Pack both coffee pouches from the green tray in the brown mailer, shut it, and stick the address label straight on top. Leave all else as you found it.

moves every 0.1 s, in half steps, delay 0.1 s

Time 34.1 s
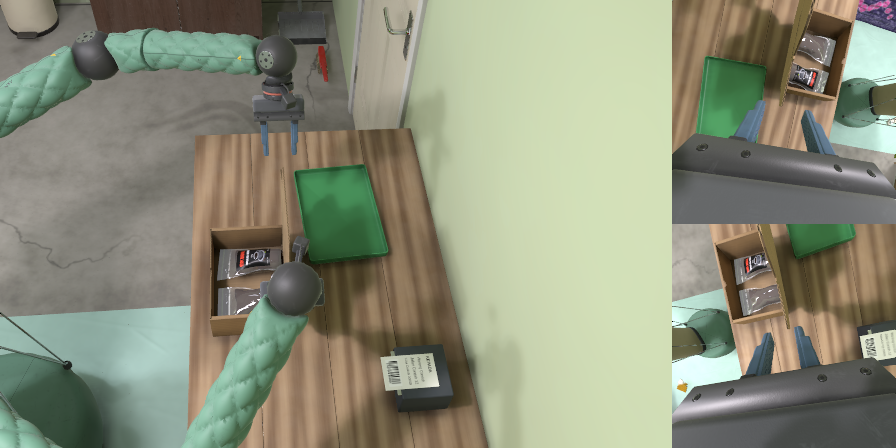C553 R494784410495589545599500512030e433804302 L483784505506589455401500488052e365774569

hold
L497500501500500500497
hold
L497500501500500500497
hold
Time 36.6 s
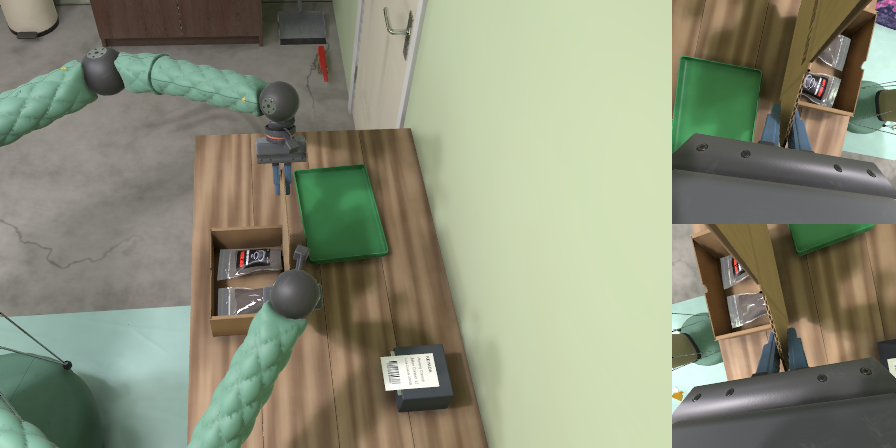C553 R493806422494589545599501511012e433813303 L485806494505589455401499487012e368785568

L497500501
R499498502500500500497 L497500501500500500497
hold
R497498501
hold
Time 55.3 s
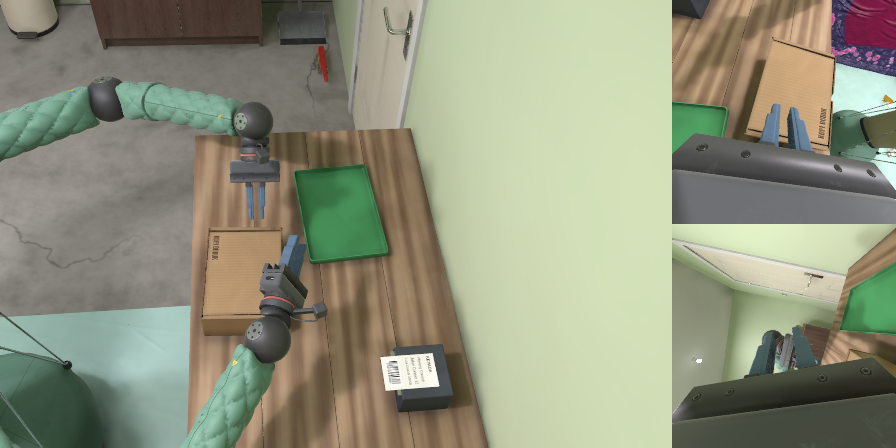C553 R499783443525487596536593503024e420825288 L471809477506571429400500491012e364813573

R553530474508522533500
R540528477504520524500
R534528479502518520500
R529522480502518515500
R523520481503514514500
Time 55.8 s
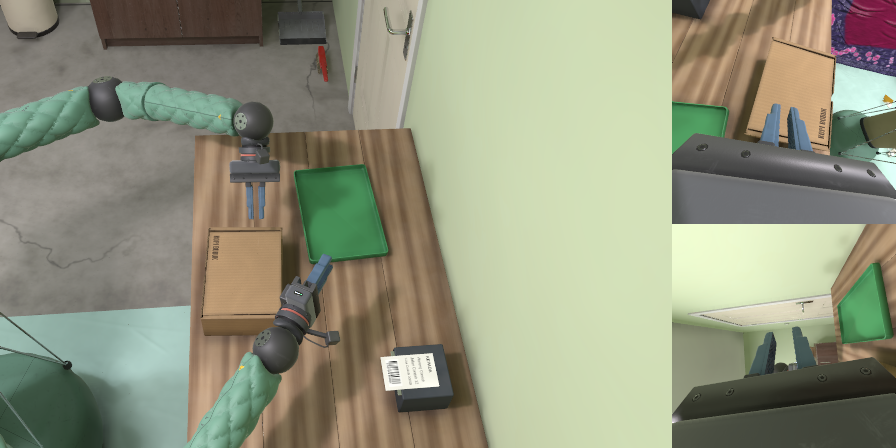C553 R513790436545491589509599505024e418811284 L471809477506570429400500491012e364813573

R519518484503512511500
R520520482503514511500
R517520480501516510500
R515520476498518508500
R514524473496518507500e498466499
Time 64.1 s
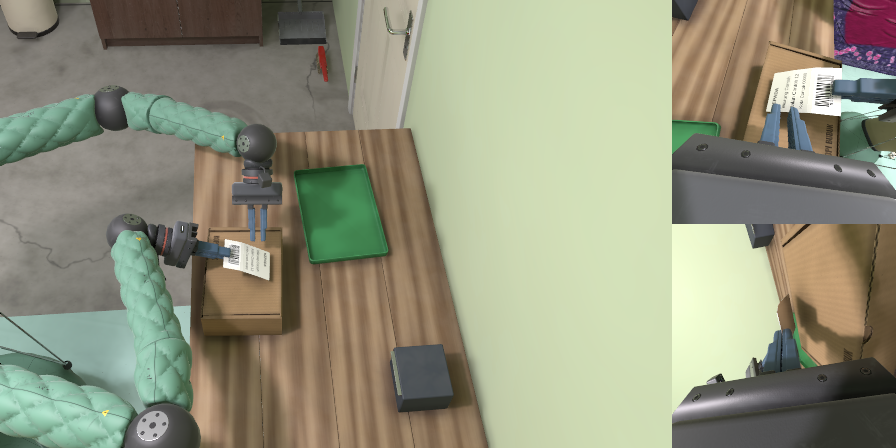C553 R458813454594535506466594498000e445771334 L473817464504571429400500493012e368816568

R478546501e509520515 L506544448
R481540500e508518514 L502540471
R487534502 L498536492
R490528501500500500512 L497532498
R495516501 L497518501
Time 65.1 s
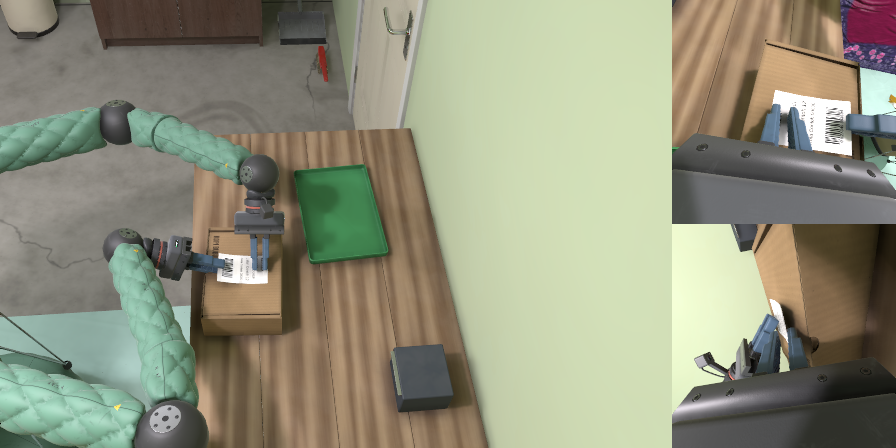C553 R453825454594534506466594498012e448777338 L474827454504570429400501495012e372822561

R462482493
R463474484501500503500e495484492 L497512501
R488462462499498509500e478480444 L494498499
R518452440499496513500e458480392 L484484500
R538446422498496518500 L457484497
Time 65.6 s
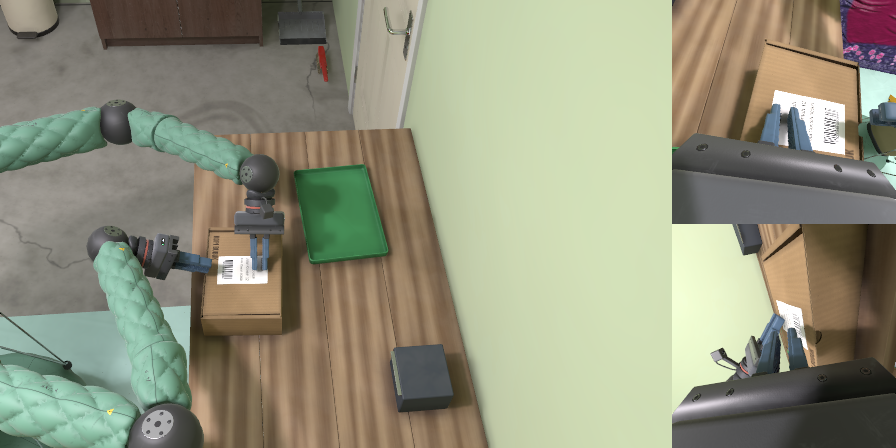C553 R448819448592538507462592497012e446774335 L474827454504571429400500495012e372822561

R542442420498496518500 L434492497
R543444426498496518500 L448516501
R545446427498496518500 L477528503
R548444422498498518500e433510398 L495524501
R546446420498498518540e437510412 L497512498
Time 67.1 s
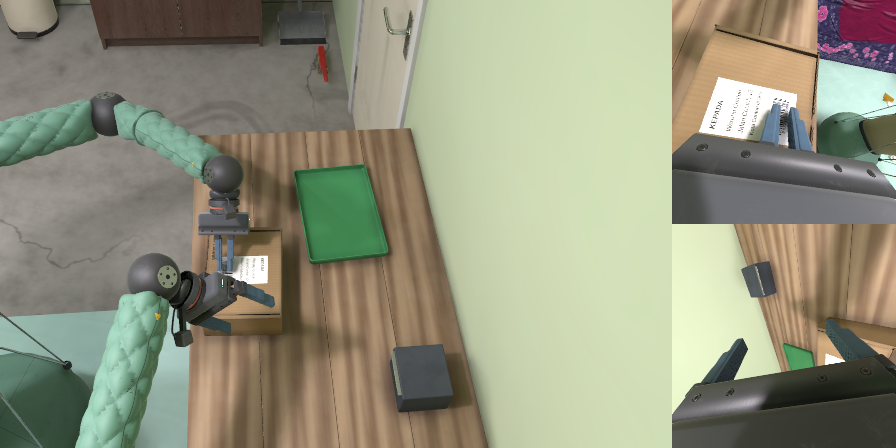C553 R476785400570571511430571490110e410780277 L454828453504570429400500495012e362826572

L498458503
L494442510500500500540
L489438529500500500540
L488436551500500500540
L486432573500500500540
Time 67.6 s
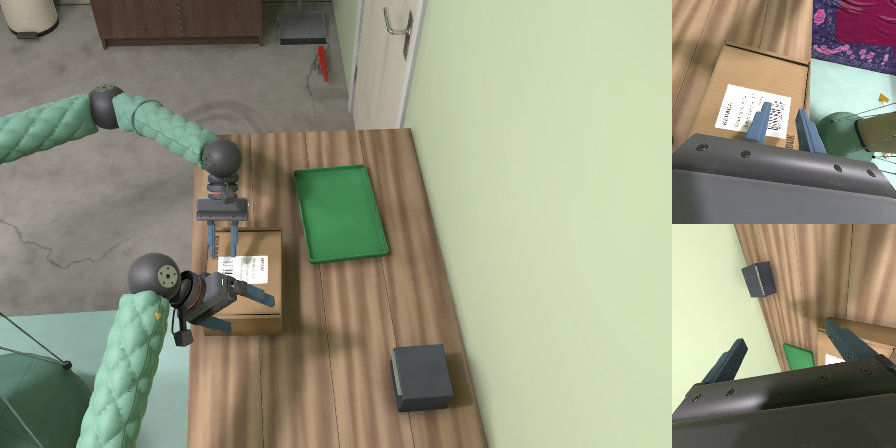C553 R476785400570571511430571490110e410780277 L454816457504571430400500495046e363820573

L483432586500500500540
L481430592500500500540
L481430592500500500522
L482432590
L483434588e470462531
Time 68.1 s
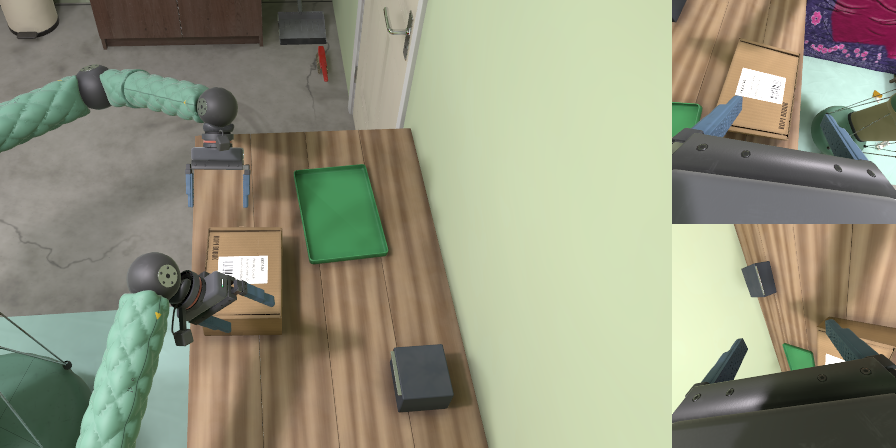C553 R476785401570571511430571490110e410780277 L450798479504571430400500495110e355812583

L485448571e476468523
L486464550e488480512
L492484525
L496494510
hold
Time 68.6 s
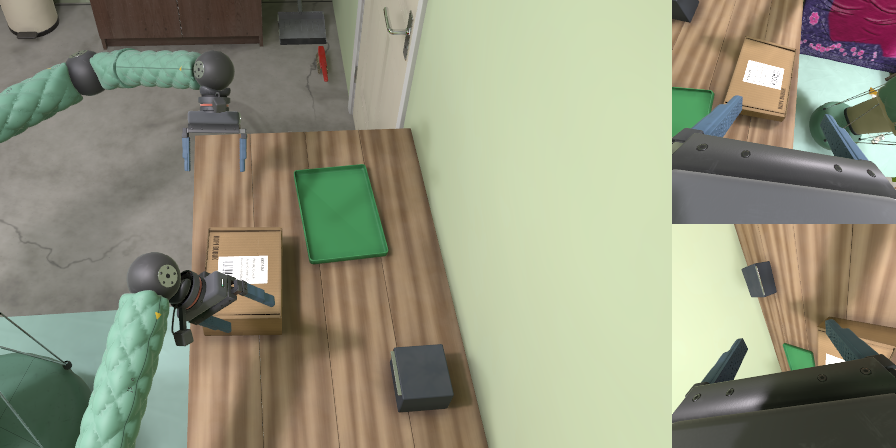C553 R476785400570571511430571490110e410780276 L447788493504571430400500495110e348805588

hold
hold
L496500500
hold
hold
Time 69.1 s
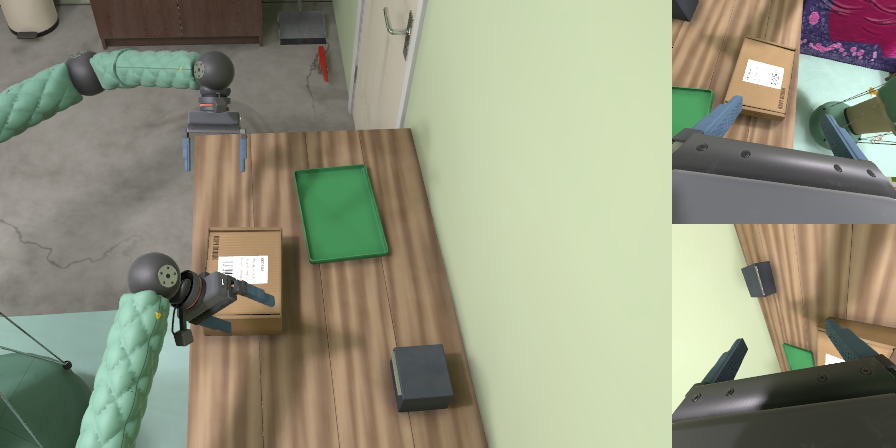C553 R476785401570571511430571490110e410780276 L447788493503571430400500495110e348806589

hold
hold
hold
hold
hold
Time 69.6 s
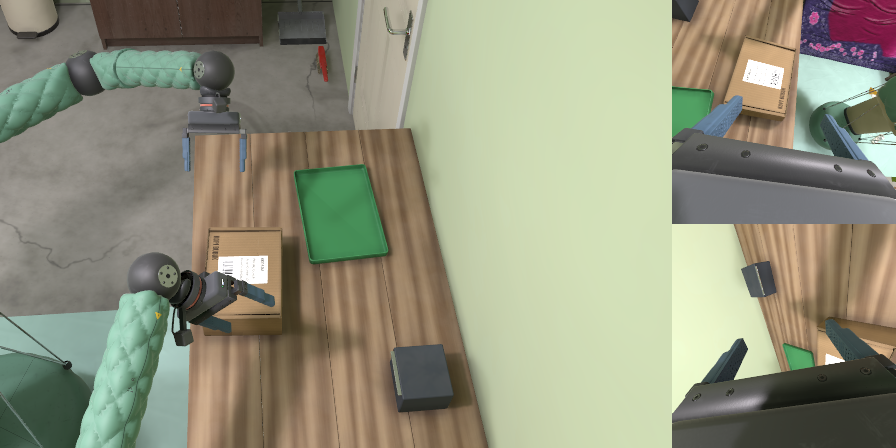C553 R476785401570571511430571490110e410780276 L447788493503571430400500495110e348806589

done
